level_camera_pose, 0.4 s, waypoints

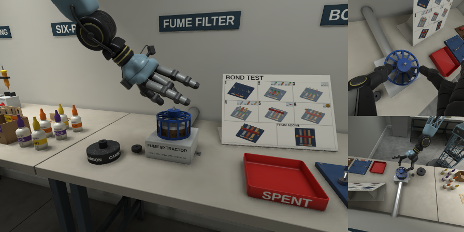R -25 135 595, 63 72 30, 63 -24 -74, 64, tips 0 -45 176, 30 124 157, 0 42 178, -30 125 157. Camera 334, 0 31 95, 100 0 0
R494534399563572530563476426064t500500500i500500500m500500500r500500500

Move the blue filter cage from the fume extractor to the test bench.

R496535400569564534546497411065i500500501
